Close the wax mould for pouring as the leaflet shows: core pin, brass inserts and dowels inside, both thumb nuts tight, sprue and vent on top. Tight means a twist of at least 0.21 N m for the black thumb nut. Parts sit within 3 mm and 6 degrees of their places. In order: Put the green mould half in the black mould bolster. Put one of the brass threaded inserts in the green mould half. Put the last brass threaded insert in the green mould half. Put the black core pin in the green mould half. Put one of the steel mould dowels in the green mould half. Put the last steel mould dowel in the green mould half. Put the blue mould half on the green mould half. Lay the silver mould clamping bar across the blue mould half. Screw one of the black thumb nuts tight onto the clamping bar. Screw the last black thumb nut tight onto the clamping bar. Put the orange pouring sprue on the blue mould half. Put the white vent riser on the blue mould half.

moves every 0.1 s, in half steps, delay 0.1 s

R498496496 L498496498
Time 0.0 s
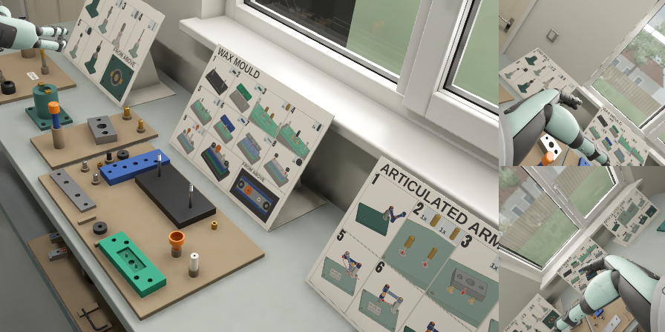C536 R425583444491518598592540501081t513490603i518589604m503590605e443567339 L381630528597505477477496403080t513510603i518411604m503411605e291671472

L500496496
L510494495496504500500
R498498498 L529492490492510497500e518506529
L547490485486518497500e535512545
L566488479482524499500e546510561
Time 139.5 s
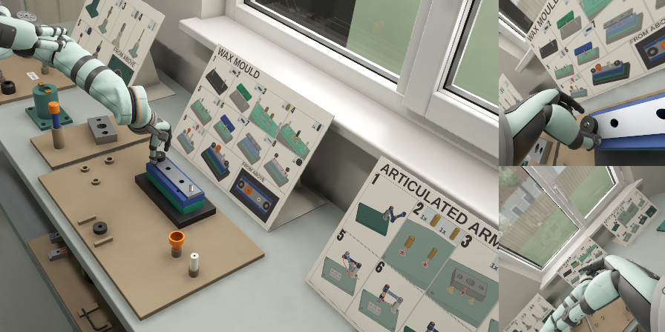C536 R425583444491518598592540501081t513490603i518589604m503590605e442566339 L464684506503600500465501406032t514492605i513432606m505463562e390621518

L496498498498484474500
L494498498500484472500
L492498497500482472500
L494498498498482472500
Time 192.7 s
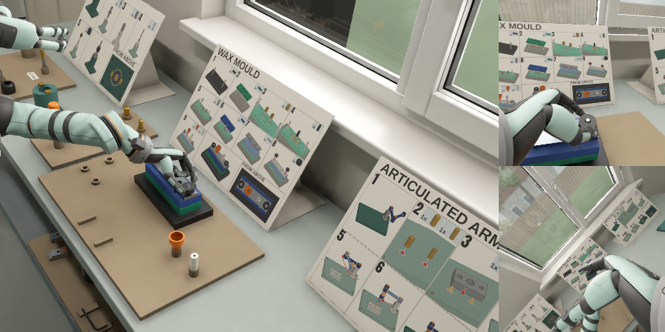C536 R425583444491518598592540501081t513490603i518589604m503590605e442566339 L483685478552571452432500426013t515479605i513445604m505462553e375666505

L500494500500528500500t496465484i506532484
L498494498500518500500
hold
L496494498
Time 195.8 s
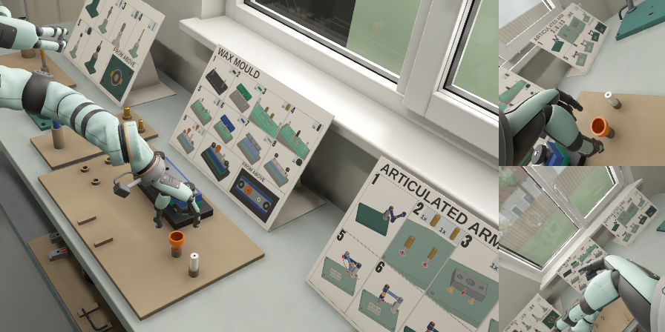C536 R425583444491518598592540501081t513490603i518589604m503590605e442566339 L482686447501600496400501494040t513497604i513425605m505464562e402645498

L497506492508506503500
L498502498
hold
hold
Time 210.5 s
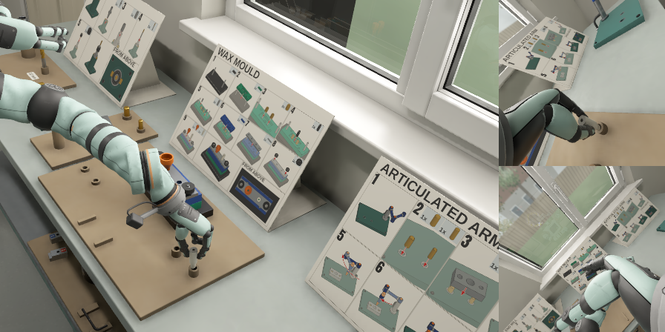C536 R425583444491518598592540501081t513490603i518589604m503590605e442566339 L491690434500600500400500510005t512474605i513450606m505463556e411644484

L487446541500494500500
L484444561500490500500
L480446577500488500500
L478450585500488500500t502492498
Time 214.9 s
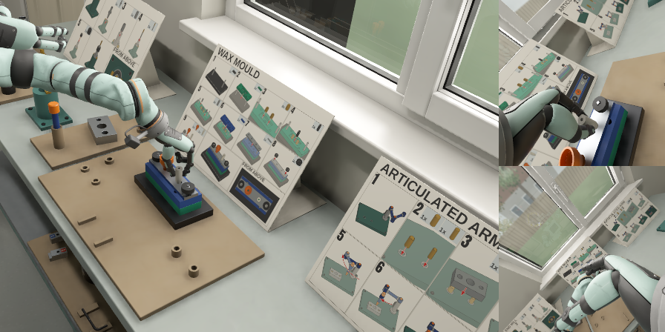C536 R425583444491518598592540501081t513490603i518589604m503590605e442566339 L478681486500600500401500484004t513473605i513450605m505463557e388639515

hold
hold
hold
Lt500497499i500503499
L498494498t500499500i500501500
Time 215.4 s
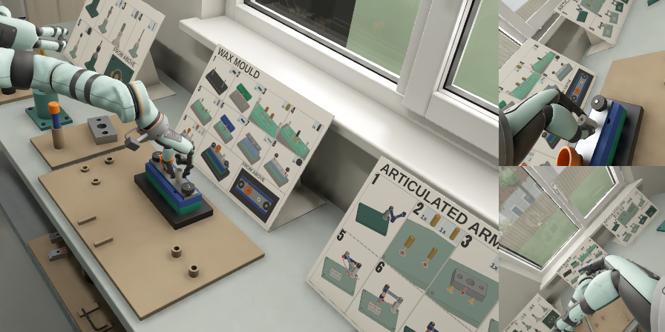C536 R425583444491518598592540501081t513490603i518589604m503590605e442566339 L478682486500600500401500484004t513473605i513450605m505463557e388640515

Lt500501500i500499500
L498494498t500502500i500498500
L498492498t500502500i500498500
L498486498t500503500i500497500
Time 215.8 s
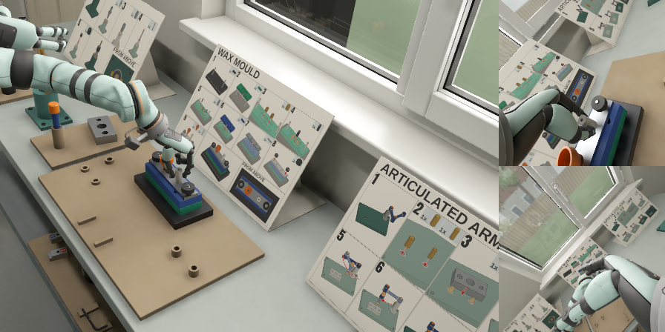C536 R425583444491518598592540501081t513490603i518589604m503590605e442566339 L478682486500600500401500484007t513476605i513448606m505463557e388639515

L498474498t500508500i500491500m500500502
L498462498t500513500i500487500m500501503
L492448497t500516500i500483500m500501503e501470508
L482436497t500514500i500485500m500500504e497462514
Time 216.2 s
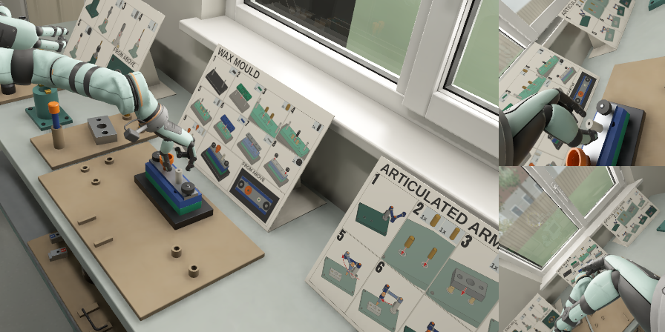C536 R425583444491518598592540501081t513490603i518589604m503590605e442566339 L478674485501600500401500484024t513487605i513435606m506464559e388635516

L465432491
L449430486
L431436483
L419444482
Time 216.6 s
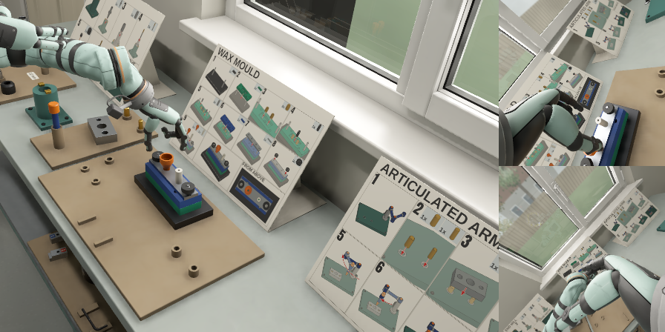C536 R425583444491518598592540501081t513490603i518589604m503590605e442566339 L467660483501600500401501484038t513496605i513426606m505463562e383627522

L413454480
L413460480
L417466480
L425474483
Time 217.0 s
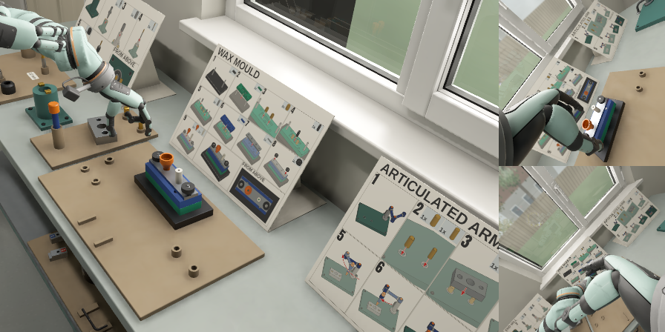C536 R425583444491518598592540501081t513490603i518589604m503590605e442566339 L451652480502600500401502484039t513496605i513426606m505463562e375620526

L449482488
L471490492
L488494495
hold
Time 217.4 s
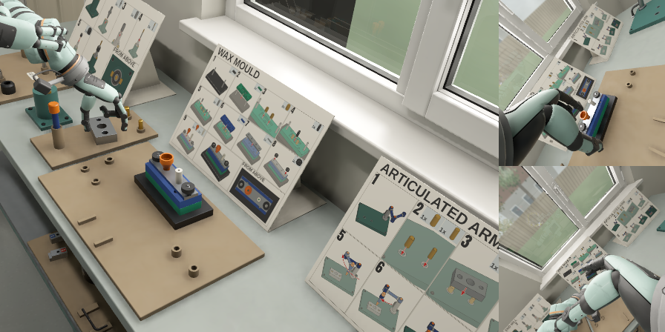C536 R425583444491518598592540501081t513490603i518589604m503590605e443566339 L441650478501600500401501484039t513496605i513426606m505463562e368615529

hold
hold
hold
hold
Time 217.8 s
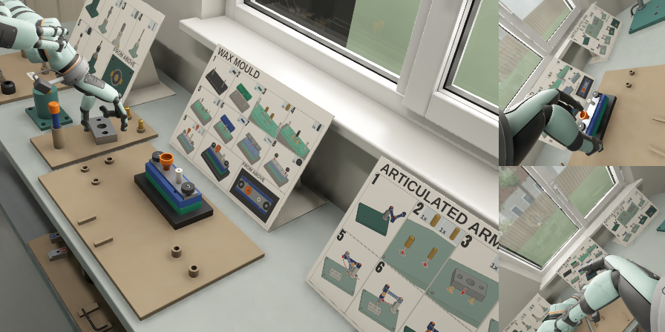C536 R425583444491518598592540501081t513490603i518589604m503590605e443566339 L442649478500600500401500484039t513496605i513426606m505463562e368615529

hold
hold
hold
hold
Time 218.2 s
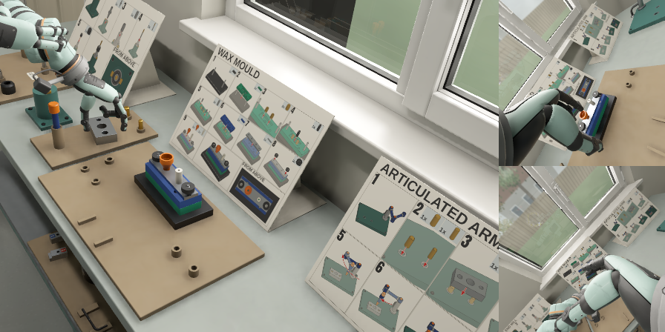C536 R425583444491518598592540501081t513490603i518589604m503590605e443566339 L442649478500600500401500484039t513496605i513426606m505463562e368615529

hold
hold
hold
hold
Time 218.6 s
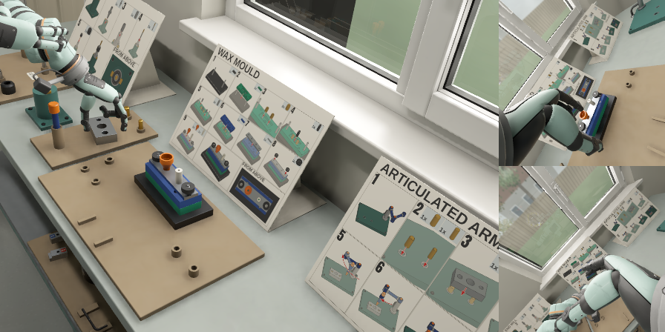C536 R425583444491518598592540501081t513490603i518589604m503590605e443566339 L442649478500600500401500484039t513496605i513426606m505463562e368615529

done
